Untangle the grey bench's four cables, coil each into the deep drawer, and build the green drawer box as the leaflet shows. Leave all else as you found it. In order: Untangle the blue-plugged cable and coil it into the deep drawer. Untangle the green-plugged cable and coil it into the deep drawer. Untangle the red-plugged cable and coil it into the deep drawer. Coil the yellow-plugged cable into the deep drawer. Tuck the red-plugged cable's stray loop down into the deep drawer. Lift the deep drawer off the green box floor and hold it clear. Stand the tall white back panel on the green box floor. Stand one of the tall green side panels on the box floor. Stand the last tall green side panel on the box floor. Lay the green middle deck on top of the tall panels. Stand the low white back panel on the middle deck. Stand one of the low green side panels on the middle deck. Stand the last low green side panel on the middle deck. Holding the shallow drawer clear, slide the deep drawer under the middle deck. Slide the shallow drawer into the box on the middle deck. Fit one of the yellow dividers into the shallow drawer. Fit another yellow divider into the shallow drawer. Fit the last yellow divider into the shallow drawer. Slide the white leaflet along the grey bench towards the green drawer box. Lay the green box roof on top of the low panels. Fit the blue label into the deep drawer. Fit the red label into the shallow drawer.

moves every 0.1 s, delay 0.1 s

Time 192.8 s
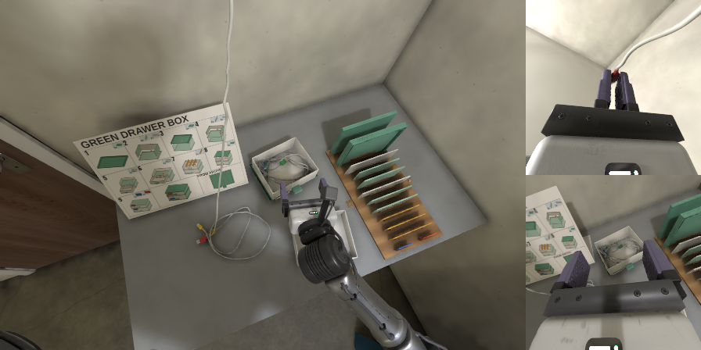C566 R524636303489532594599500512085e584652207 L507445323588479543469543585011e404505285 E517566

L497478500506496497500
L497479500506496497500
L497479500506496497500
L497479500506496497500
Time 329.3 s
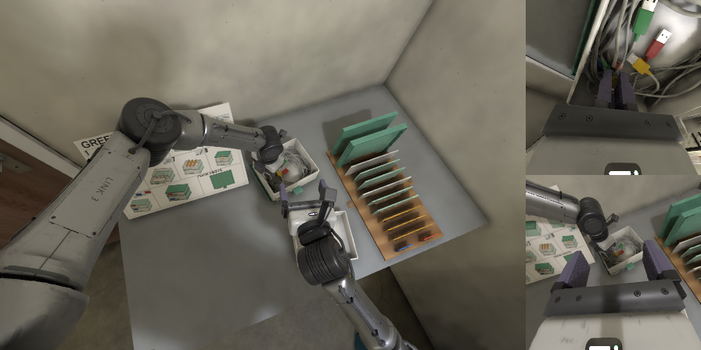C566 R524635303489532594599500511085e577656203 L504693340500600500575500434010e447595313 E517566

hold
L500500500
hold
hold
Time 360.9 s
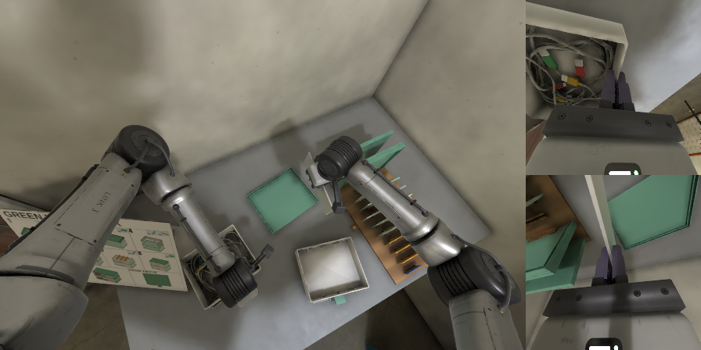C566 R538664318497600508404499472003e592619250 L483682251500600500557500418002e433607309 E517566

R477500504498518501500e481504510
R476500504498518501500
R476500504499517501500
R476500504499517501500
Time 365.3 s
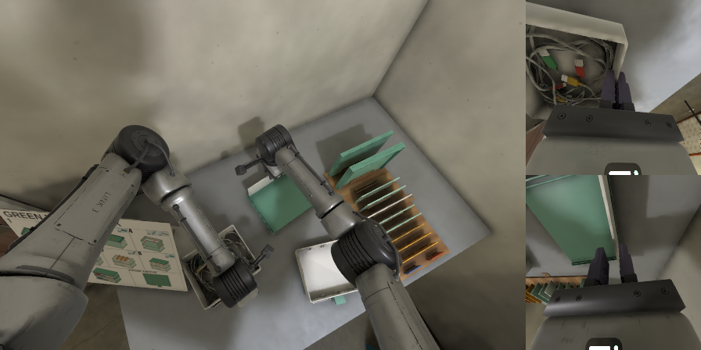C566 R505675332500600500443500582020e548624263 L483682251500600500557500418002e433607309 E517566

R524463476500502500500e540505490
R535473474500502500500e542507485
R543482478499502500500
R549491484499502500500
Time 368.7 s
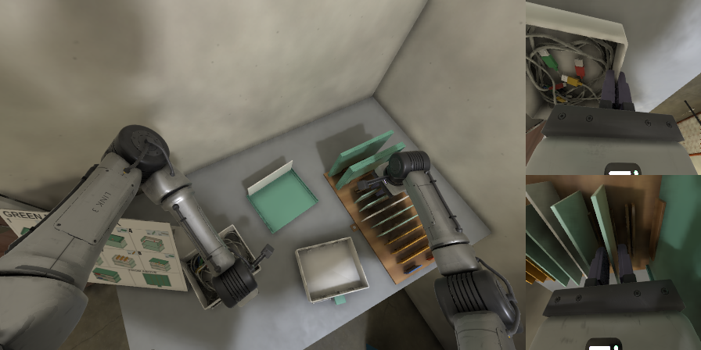C566 R596691320500600500456500590017e597627240 L485683249500600500557500418002e435609307 E517566

hold
R500500500500500500483
hold
hold
hold
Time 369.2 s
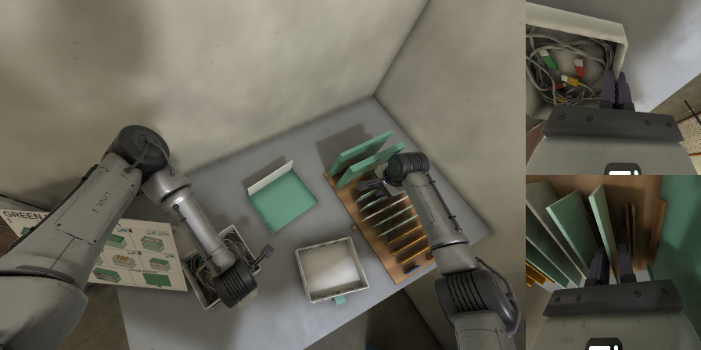C566 R594690321500600501457500590017e596625242 L483682251500600500557500418002e433607309 E517566

hold
hold
hold
hold
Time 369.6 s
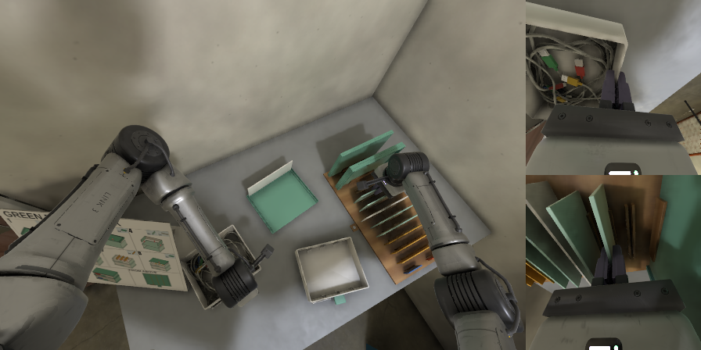C566 R594690321500600501457500590003e596625242 L483682251500600500557500418002e433607309 E517566

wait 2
R500488500
R499474500500499500500
R499461501500497500500
R497453501499494500500
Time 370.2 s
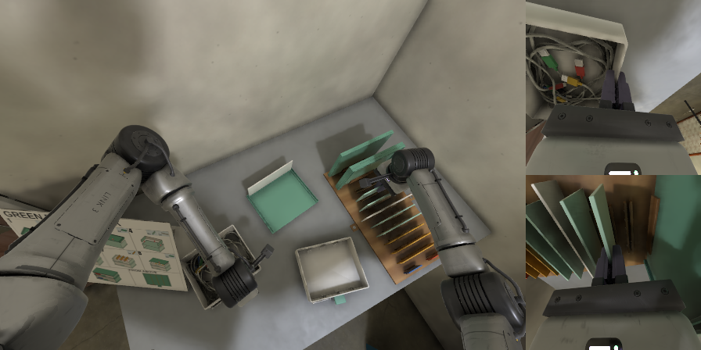C566 R594682321500600501456499590003e598624241 L483682251501600500557500418002e433607309 E517566

R495449501499491501500
R493448502500489501500
R492447502500487500500
R491448502499487500500e510479509
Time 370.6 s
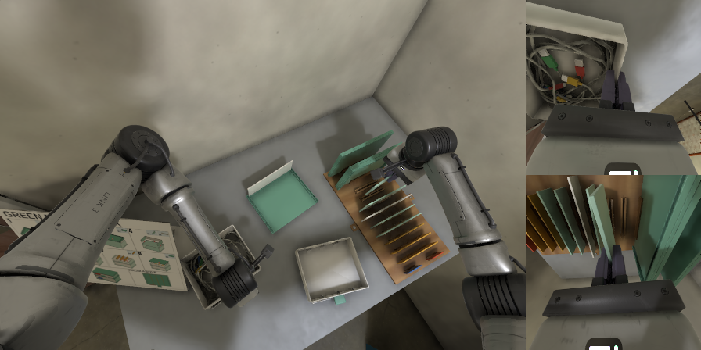C566 R592660322500600501443499582003e603618240 L483682251500600500557500418002e433607309 E517566

R488452503499486500500e507479511
R484458504500484500500
R480471504500483501500
R478482505500483500500
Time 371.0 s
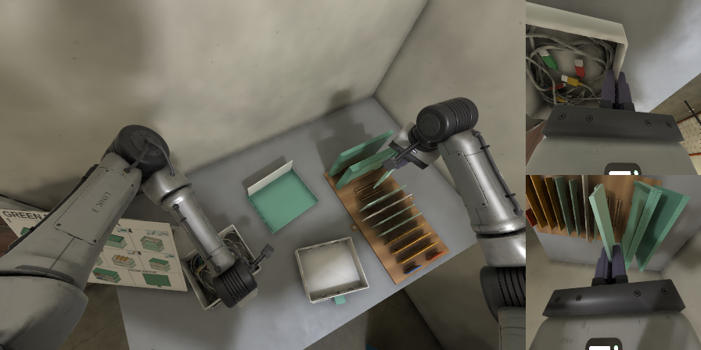C566 R587642322500600501426500567003e608611243 L485683249500600500557500418002e435609307 E517566

R478491505500484500500
R480495504500486500500
R481498504500488500500
R481500504500488500500
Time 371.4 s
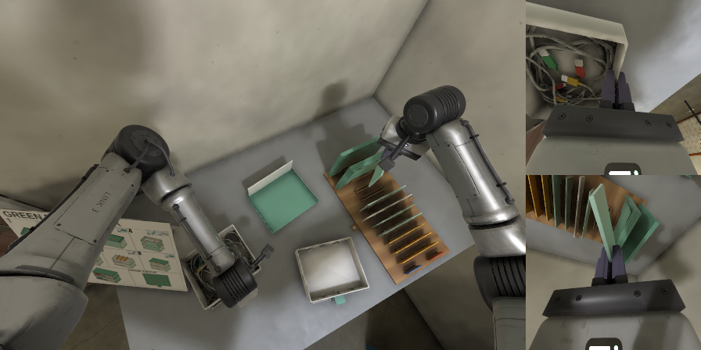C566 R578638324500600500413500549003e605609248 L485683249500600500557500418002e435609307 E517566

R478500504500485500500
R475500505500483500500
R474500506500483500500
R474500506500483500500
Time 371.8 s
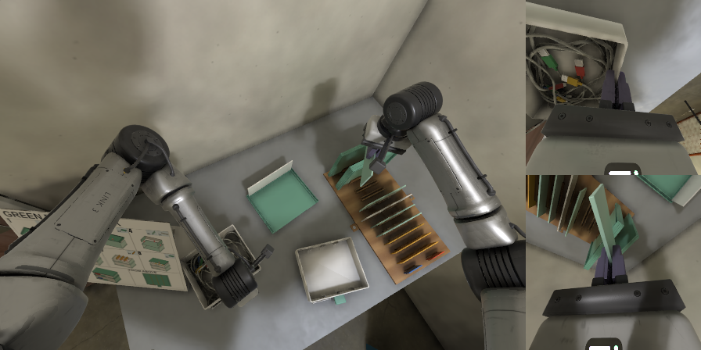C566 R568638326500600500404500527003e601609252 L485683249500600500557500418002e435609307 E517566

R475499505500484500500
R477500504500485500500
R480500504500486501500
R482501504500488501500
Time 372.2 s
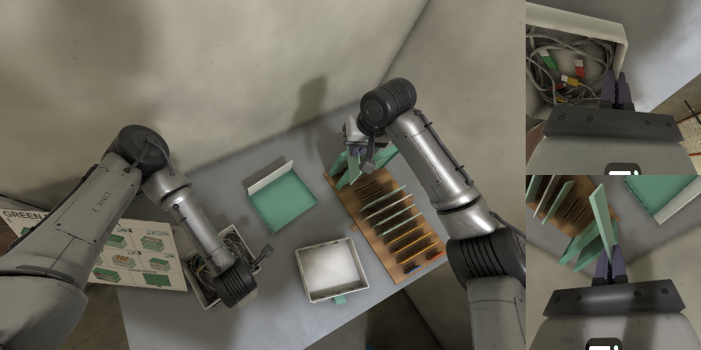C566 R558638328500600500400500503003e596608257 L485683249500600500557500418002e435609307 E517566

R481503504500487500500
R479506504500485500500
R478512504500484500500
R479521504500483500500
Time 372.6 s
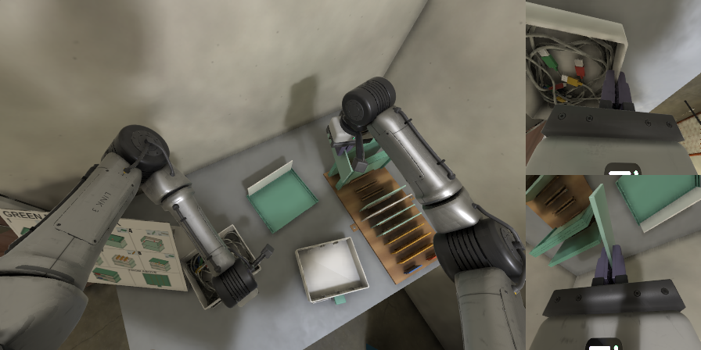C566 R549640330499600500402500482003e591608260 L485683249500600500557500418002e435609307 E517566

R483534503500484500500
R487545503500485500500e487512500
R489550502501486500500e488513498
R491551502501487500500
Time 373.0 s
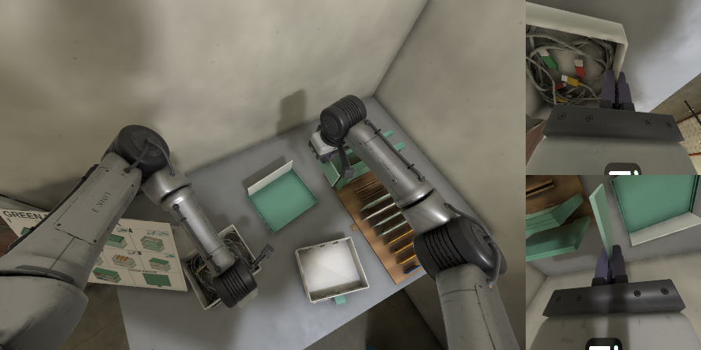C566 R540655332500600500409500459003e583610262 L483682251500600500557500418002e433607309 E517566

R492550501500488500500
R492546500500490500500
R491536498501494500500
R492528495501497500500
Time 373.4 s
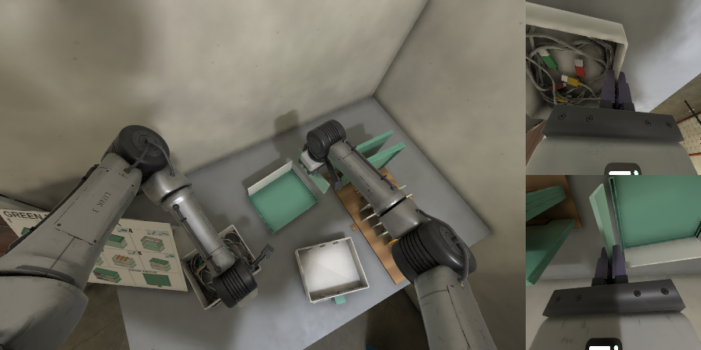C566 R537676333500600500417499444003e576617262 L483682251500600500557500418002e433607309 E517566

R494521496
R498516498
R500508500
hold
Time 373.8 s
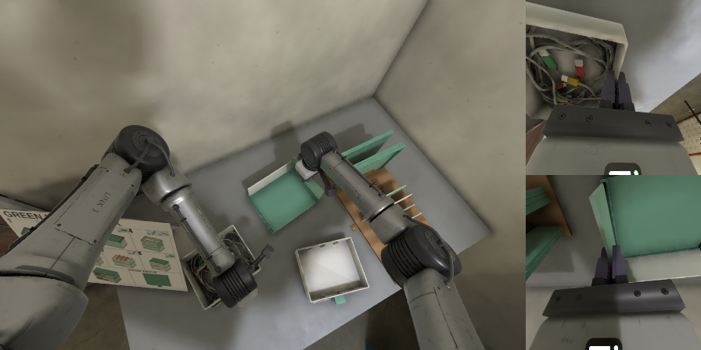C566 R534685331500600500418500443003e572621260 L483682251500600500557500418002e433607309 E517566

hold
R499500500
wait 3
R499504500
R499508500500500499500
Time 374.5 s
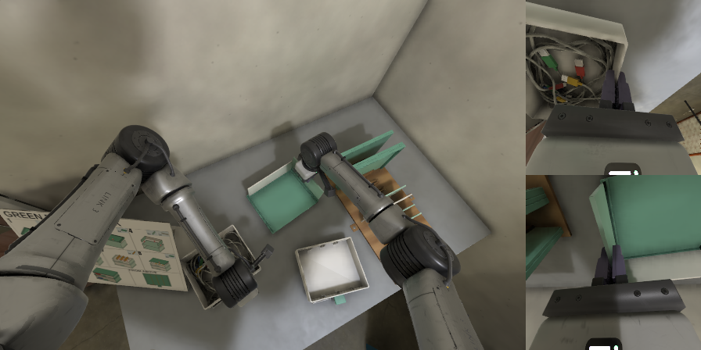C566 R534685331500600500418500443003e571621260 L483682251500600500557500418002e433607309 E517566

R499511499
R499510499
R500506500
hold
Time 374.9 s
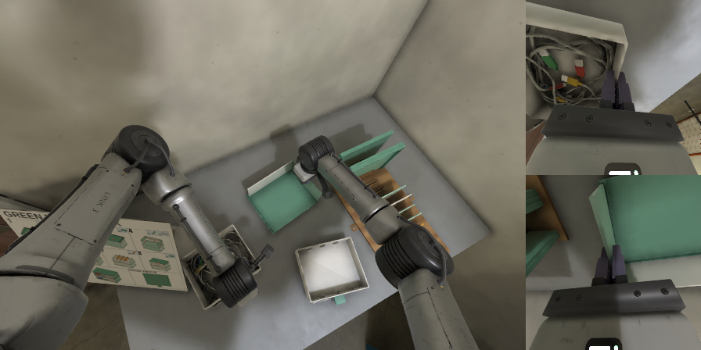C566 R534689331500600500418500443003e569623260 L483682251500600500557500418002e433607309 E517566

hold
hold
R500500500500500500516
hold
hold
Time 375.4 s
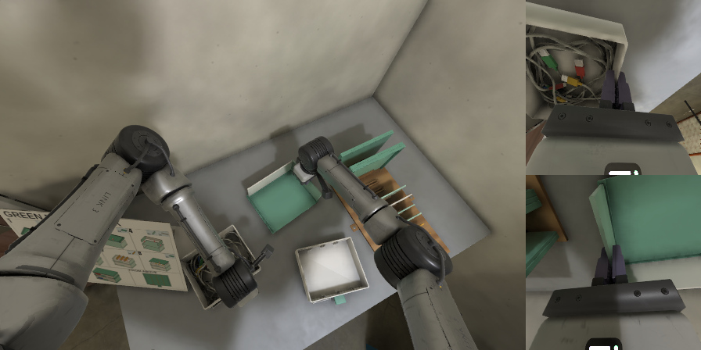C566 R534690331500600500418501443003e569623260 L483682251500600500557500418002e433607309 E517566

hold
hold
hold
R500494500
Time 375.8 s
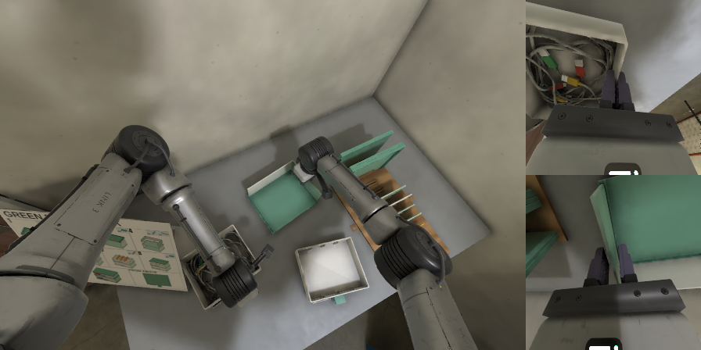C566 R534690331500600500418501443019e569623260 L483682251500600500557500418002e433607309 E517566

R500482500
R503471498500499500511
R506464493499496500500
R511470486499491500500e530490494
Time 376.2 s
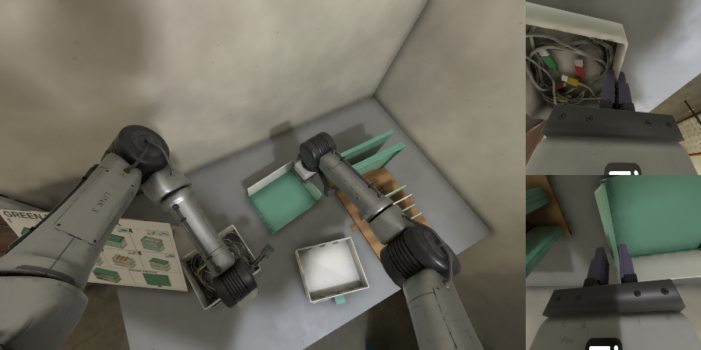C566 R534682331500600501418501443019e573621260 L483682251500600500557500418002e433607309 E517566

R517484479500486500500
R522495475499483500500
R524499476499482501500
R524498481500482501500
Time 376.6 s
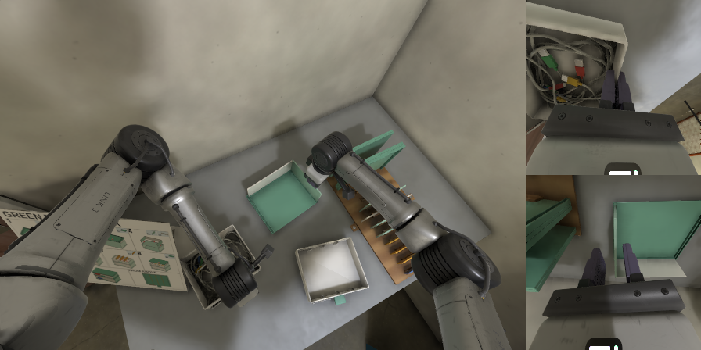C566 R543675321501600500431501428030e588620254 L485683249501600500557500418002e434609307 E517566

R525498484500483500500
R525498487499483500500
R526499489499483500500
R526498490500483500500
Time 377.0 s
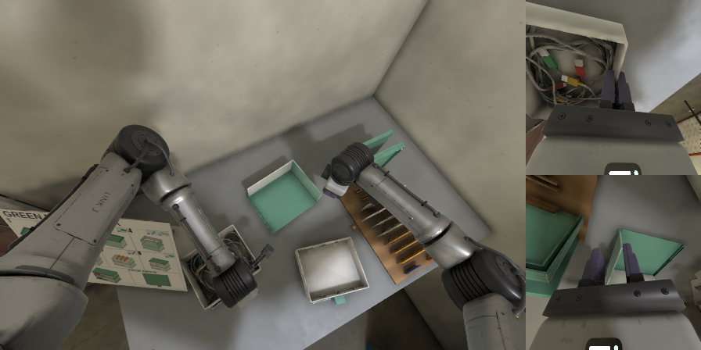C566 R554674314500600500452500412030e600618247 L485683249500600500557500418002e435609307 E517566

R527498491500483500500
R527498492500482500500
R528498494500483500500
R528498495500483500500
